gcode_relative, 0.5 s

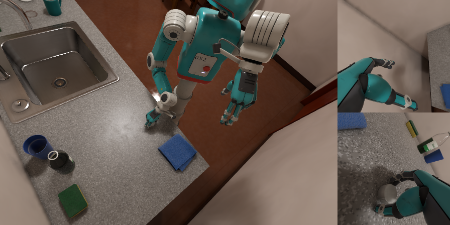R 256 -151 13, 0 0 -100, 74 -67 0, 44, tips 10 3 82, 16 57 83, 5 57 83, -6 27 40, -14 26 36. L 416 -27 488, 0 0 -100, -100 0 0, 63, tips 10 8 81, 16 -69 82, 4 -70 83, -7 -27 44, -14 -26 40. Camera 643 -200 787, -52 14 -85, -11 97 22

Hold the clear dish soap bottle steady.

T1 G91 G1 X7.7 Y-12.9 Z52.6 A1.3 B-3.3 C-2.1 S43.3
T1 M100 (index) 0.0 1.0 -0.1
T1 M100 (middle) -1.0 1.1 0.0
T1 M100 (ring) 0.0 0.1 3.2
T1 M100 (little) 0.0 -0.8 1.4
T2 G91 G1 X-29.6 Y-10.4 Z-35.8 A0.1 B0.0 C-7.3 S51.5
T2 M100 (thumb) 0.1 -14.5 2.5
T2 M100 (index) -0.6 6.8 1.7
T2 M100 (middle) 0.6 7.7 0.0
T2 M100 (ring) 0.1 0.6 -0.9
T2 M100 (little) 0.5 -0.3 -1.3
